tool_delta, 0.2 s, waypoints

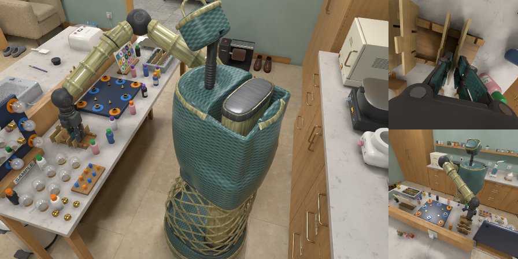R -549 962 924, 1 100 0, 96 -1 -29, 16. Base. Camera 1015, 2 70 71, 100 -2 0

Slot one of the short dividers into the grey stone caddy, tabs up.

R500500499 B500500500
